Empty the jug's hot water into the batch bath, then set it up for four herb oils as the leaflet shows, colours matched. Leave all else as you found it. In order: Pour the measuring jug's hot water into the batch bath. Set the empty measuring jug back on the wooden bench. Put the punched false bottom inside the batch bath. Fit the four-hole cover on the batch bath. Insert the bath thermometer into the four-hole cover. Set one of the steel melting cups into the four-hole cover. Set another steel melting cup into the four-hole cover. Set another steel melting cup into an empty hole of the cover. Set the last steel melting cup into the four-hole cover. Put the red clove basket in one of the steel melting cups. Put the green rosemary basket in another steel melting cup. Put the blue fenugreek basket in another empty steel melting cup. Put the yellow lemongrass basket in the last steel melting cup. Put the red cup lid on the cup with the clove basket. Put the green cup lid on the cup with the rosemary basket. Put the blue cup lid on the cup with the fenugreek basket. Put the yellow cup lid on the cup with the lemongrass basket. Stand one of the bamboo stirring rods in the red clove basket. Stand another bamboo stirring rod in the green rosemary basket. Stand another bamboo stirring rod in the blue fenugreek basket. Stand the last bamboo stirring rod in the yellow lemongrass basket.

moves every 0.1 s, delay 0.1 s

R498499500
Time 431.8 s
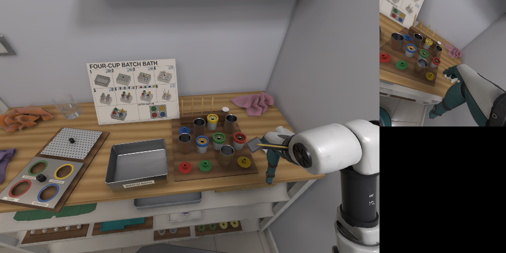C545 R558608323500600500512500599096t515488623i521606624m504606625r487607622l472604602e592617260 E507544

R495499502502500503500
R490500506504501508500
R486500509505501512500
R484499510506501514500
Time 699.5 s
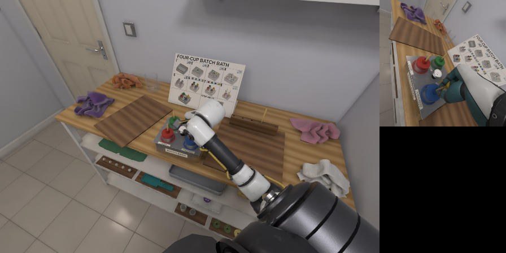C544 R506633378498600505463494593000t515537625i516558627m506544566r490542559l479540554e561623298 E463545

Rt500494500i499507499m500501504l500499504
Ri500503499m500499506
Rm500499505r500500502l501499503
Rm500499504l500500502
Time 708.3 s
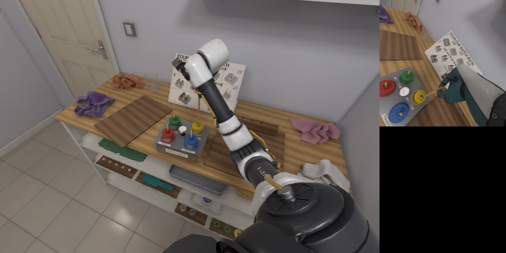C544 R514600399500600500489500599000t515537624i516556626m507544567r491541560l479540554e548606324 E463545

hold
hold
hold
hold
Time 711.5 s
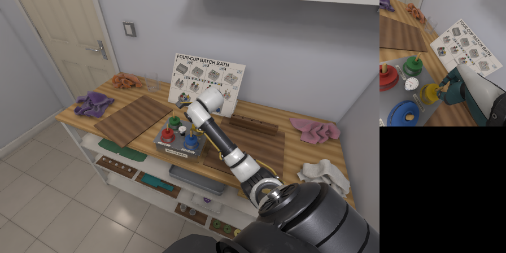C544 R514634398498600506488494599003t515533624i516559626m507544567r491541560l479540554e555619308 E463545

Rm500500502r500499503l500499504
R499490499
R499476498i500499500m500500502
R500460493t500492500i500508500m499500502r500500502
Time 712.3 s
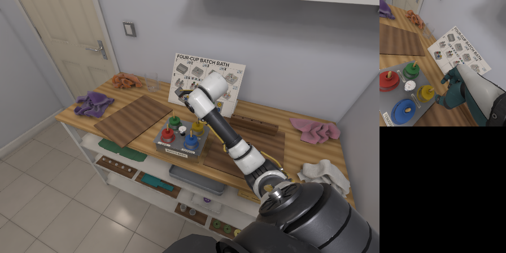C544 R514616393498600506488493599021t515522624i515573626m506544572r490539565l478539559e559614313 E463545

R504462474t500486500i500513500
R502474483m500500501
R500487492
hold
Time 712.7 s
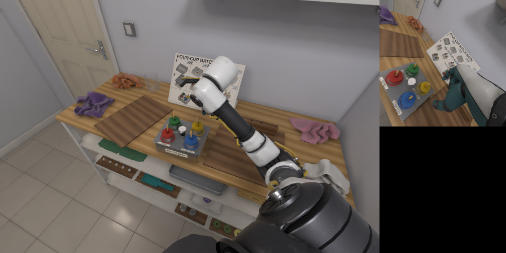C544 R516602384498600507488493599043t515507625i515587626m506544574r490540566l478539559e567607317 E463545

hold
hold
hold
hold
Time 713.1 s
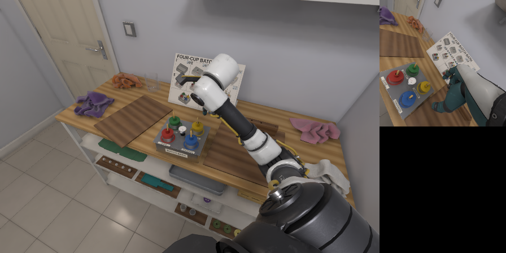C544 R516601384498600506488494599047t515504624i515589626m506544574r490540566l478539559e567606317 E463545

R498498499
R497499500
hold
hold
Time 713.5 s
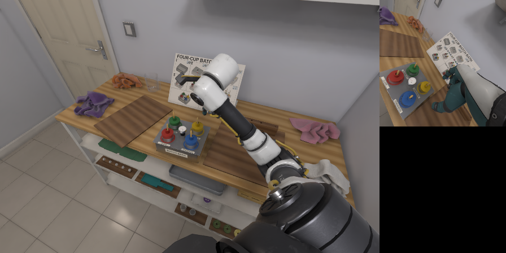C544 R516601384498600506488494599047t515504624i515589626m506544574r490540566l478539559e567607317 E463545

hold
hold
hold
hold
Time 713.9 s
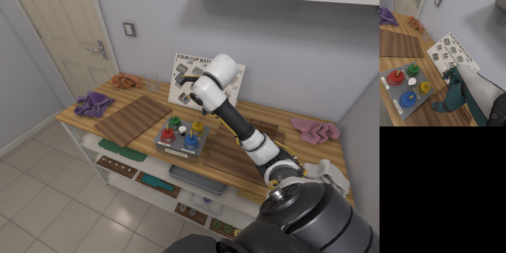C544 R516601384498600506488494599047t515504624i515589626m506544574r490540566l478539559e566607317 E463545

hold
hold
hold
hold
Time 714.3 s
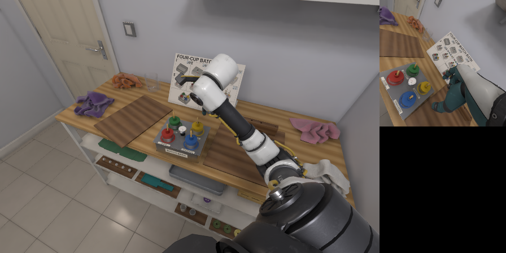C544 R516601384498600506488494599047t515504624i515589626m506544574r490540566l478539559e566607317 E463545

hold
hold
hold
hold
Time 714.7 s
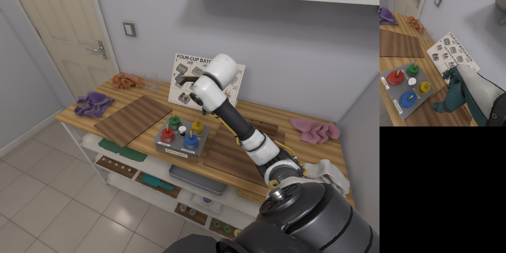C544 R516601384498600506488494599047t515504624i515589626m506544574r490540566l478539559e566607317 E463545

hold
hold
hold
hold
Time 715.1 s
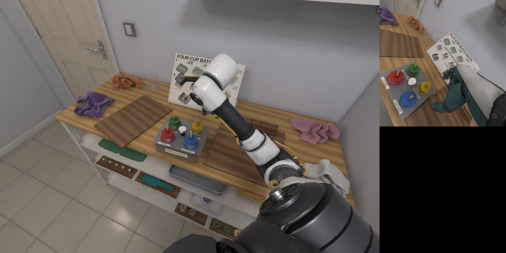C544 R516601384498600506488494599047t515504624i515589626m506544574r490540566l478539559e566607317 E463545

done
